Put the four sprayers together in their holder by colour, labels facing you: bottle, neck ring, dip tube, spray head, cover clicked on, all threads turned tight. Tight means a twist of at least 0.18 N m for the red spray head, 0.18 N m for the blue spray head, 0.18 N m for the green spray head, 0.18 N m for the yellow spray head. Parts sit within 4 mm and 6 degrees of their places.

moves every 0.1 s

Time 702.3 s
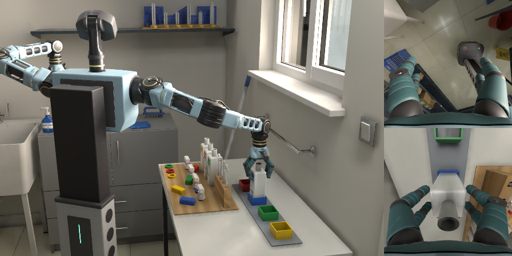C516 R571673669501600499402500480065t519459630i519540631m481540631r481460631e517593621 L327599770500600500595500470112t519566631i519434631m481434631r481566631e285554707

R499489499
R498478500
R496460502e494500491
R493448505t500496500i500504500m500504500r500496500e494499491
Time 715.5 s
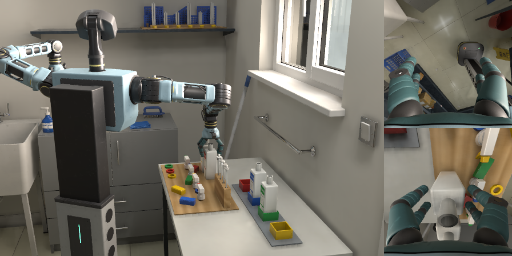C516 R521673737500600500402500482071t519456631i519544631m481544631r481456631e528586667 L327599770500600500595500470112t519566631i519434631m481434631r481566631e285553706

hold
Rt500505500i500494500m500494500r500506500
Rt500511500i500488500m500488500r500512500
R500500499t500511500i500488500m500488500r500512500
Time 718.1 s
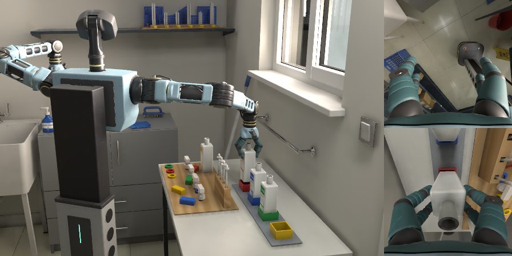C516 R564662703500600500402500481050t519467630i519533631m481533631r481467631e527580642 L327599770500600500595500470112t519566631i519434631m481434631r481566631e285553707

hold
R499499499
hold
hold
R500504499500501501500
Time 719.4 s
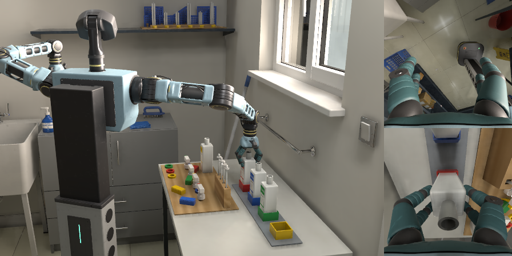C516 R564673703499600500402499482050t519467630i519533631m481533631r481467631e528582645 L327599770500600500595500470112t519566631i519434631m481434631r481566631e285553707

Rt500499500i500501500m500501500r500499500
Rt500497500i500503500m500503500r500497500
Rt500495500i500505500m500505500r500495500
Rt500494500i500506500m500506500r500494500
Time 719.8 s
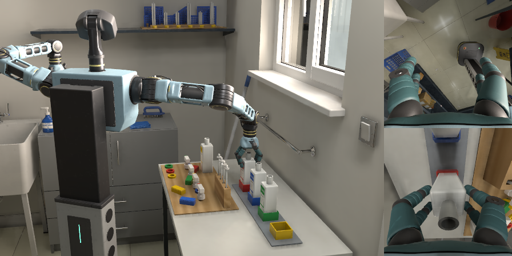C516 R564673703499600500402499482058t519463631i519537631m481537631r481463631e528583646 L327599770500600500595500470112t519566631i519434631m481434631r481566631e285553707

Rm500504500
Rt500498500i500502500r500497500
Rr500499500
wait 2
R500489499
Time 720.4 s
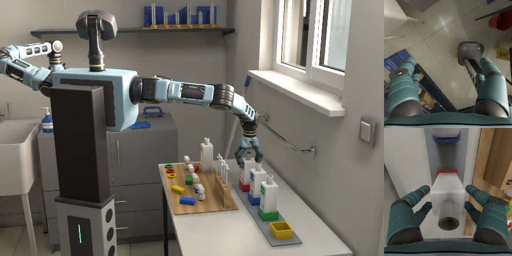C516 R564673703499600500402499482064t519460631i519540631m481540631r481460631e528583646 L327599770500600500595500470112t519566631i519434631m481434631r481566631e285553707

R499476500
R496457503
R491444508t500496500i500504500m500504500r500496500
R483442517
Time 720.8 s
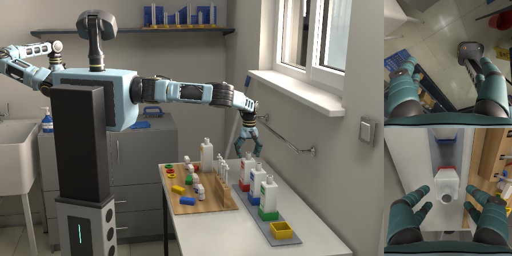C516 R563659705499600501402500482067t519458631i519541631m481541631r481459631e527580642 L327599770500600500595500470112t519566631i519434631m481434631r481566631e285553707

R474448527
R464462540
R456476550499499500500
R450489556e505501539 Le500500499
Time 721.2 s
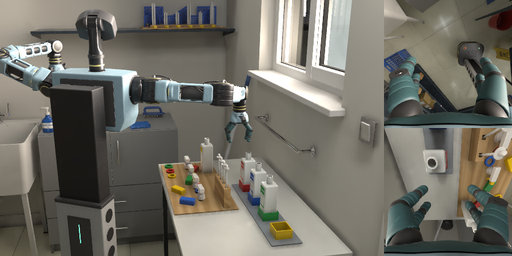C516 R551647719500600500402500482072t519456631i519544631m481544631r481456631e528579645 L327599770500600500595500470112t519566631i519434631m481434631r481566631e285553707

R448498558
R448503557
R448507556
R448511556
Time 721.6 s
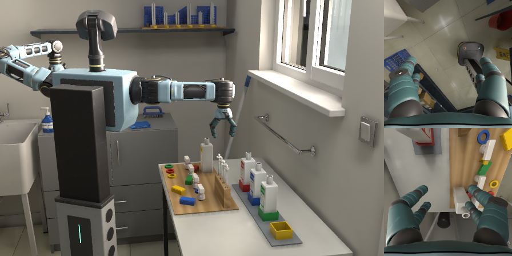C516 R534648739500600499402500482072t519456631i519544631m481544631r481456631e529580661 L327599770500600500595500470112t519566631i519434631m481434631r481566631e285553706

R449513555
R454514550
R462513541
R474509527
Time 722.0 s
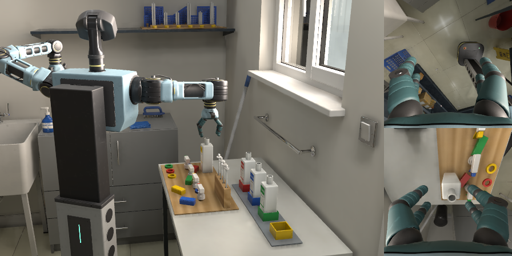C516 R519653756500600499402500482072t519456631i519544631m481544631r481456631e525583679 L327599771500600500595500470112t519566631i519434631m481434631r481566631e285553706

R486505514
R495502505
Re498498505
R500500499
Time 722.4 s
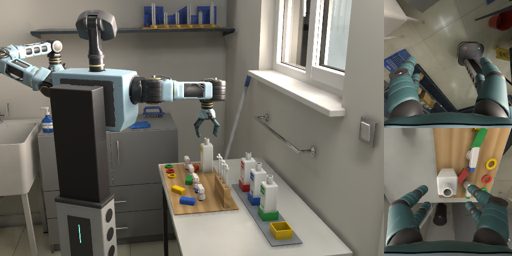C516 R517654758500600500402500482072t519456631i519544631m481544631r481456631e523583683 L327599770500600500595500470112t519566631i519434631m481434631r481566631e285553706

hold
hold
hold
R500499499
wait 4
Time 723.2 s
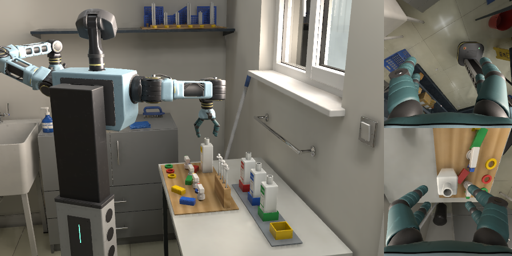C516 R517654759500600500402500482072t519456631i519544631m481544631r481456631e523583684 L327599770500600500595500470112t519566631i519434631m481434631r481566631e285552706

hold
R500512499
R501525499500500499500
R501540498
R501546498
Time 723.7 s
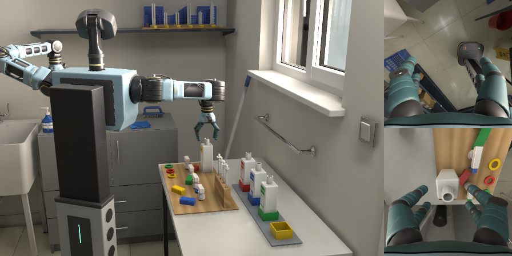C516 R517661759500600500402500482072t519456631i519544631m481544631r481456631e523585685 L327599770500600500595500470112t519566631i519434631m481434631r481566631e285552706

R500542498
R500531499
R499517499
hold
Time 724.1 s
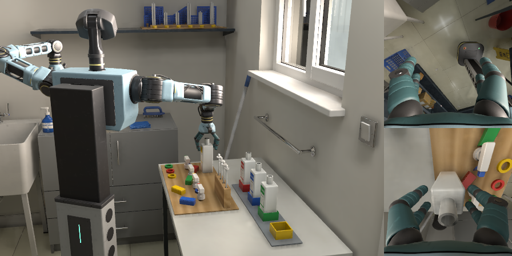C516 R517673759500600499402500482072t519456631i519544631m481544631r481456631e521590687 L327599770500600500595500470112t519566631i519434631m481434631r481566631e285552706

hold
Rt500507500i500494500m500494500r500506500
R500500499t500513500i500488500m500488500r500512500
Ri500488500m500488500r500512500
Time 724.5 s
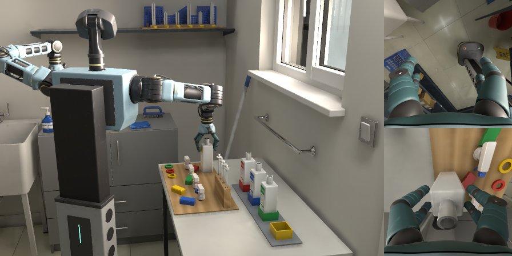C516 R517673758500600500402500482062t519462631i519540631m481539631r481460631e521590687 L327599770500600500595500470112t519566631i519434631m481434631r481566631e285552706

Rt500503500i500496500m500496500r500505500
Rt500509499i500485498m500486498r500514498
Rt500517496i500473493m500474493r500526493
Rt500523494i500466489m500467489r500533489
Rr500532490
Rt500521495m500468490
Rt500520495i500468490m500469490r500531491
Ri500469490r500530491
hold
Rt500519495i500469491m500470491r500529491
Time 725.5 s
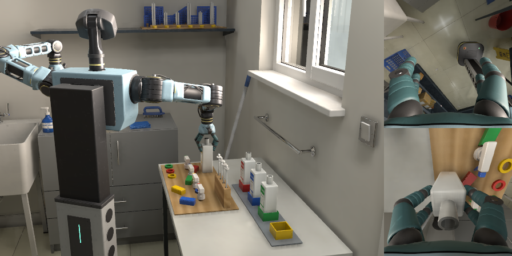C516 R517673759500600500402500482050t519468630i519534631m481533631r481467631e521590687 L327599770500600500595500470112t519566631i519434631m481434631r481566631e285552706

R501493498
R501482498
R502464494
R505446488
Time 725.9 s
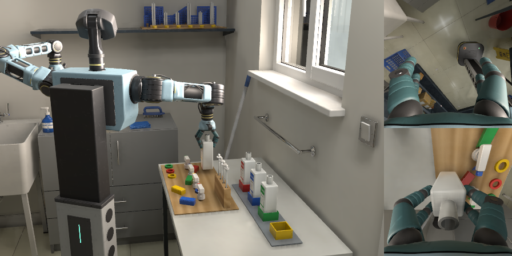C516 R518666758500600500402500482050t519468630i519534631m481533631r481467631e522588685 L327599770500600500595500470112t519566631i519434631m481434631r481566631e285552706

R509434477
R514430467
R518433456
R522439447
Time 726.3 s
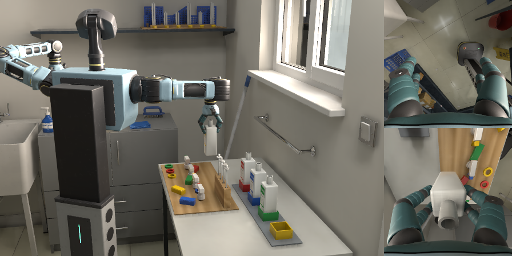C516 R522644747501600501402501482050t519468630i519534631m481533631r481467631e527580673 L327599770500600500595500470112t519566631i519434631m481434631r481566631e285552706

R525447440
R528454435
R529460432499499501500
R530465430e493501437
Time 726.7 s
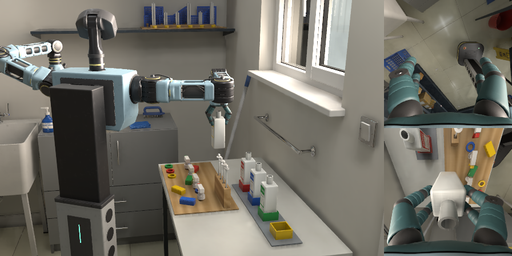C516 R531628725501600501402501481050t519468630i519534631m481533631r481467631e529577651 L327599770500600500595500470112t519566631i519434631m481434631r481566631e285552706

R530470428e488505438
R531474426e484509441 Le499505501
R531477425
R532480424
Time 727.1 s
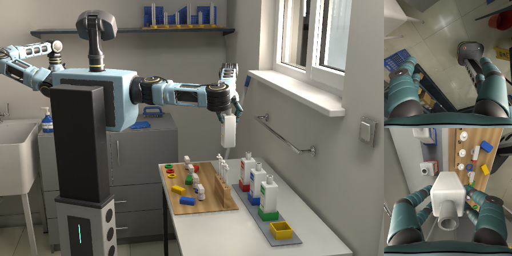C516 R542619701500600501402500481050t519468630i519534631m481533631r481467631e523579630 L327599770500600500595500470112t519566631i519434631m481434631r481566631e285554707

R532484424
R532485423e472495454
R532487423e469481457 Le501498500
R532487422e467467461
